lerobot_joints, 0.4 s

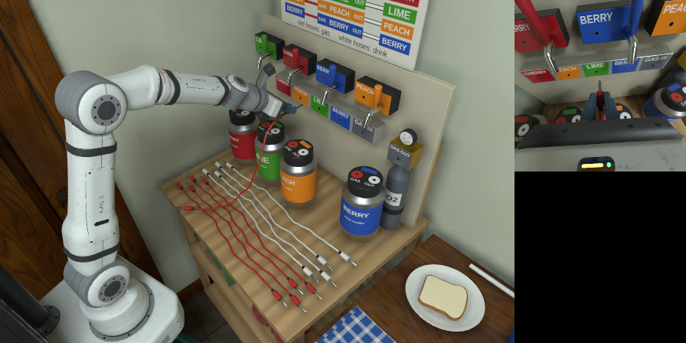R joints 6 16 103 -62 13 -110, 716 -116 353, 76 -29 -58, -35 -94 0, 14. Torso joints 491. Base. Camera -83 -614 966, 57 47 -67, 56 -82 -9
{"j1.pos": 6.2, "j2.pos": 16.4, "j3.pos": 103.4, "j4.pos": -61.8, "j5.pos": 13.3, "j6.pos": -110.1, "grip.pos": 13, "t1.pos": 490.6, "forward.pos": 0.0, "left.pos": 0.0, "turn_left.pos": 0.0}

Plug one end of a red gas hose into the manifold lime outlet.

{"j1.pos": 7.5, "j2.pos": 26.5, "j3.pos": 97.6, "j4.pos": -79.4, "j5.pos": 9.5, "j6.pos": -93.7, "grip.pos": 0, "t1.pos": 490.7, "forward.pos": 0.0, "left.pos": 0.0, "turn_left.pos": 0.0}
